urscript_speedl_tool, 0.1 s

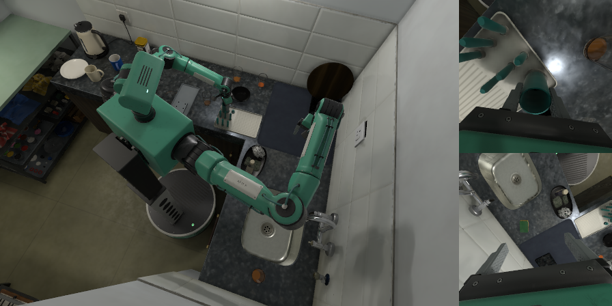R 366 861 472, 0 100 0, -79 0 62, 110. L 24 1316 970, 1 100 0, -41 0 91, 49. Base. Camera 2223, 3 91 42, 100 -4 0

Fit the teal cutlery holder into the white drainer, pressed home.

speedl(in_tool([0.000, 0.000, 0.000, 0.00, 0.00, 0.00]), a=5) # right
rq_move(0) # right
speedl(in_tool([0.001, 0.000, 0.053, 0.00, 0.00, 0.00]), a=5) # left
rq_move(165) # left
set_base([0.000, 0.000, 0.00])
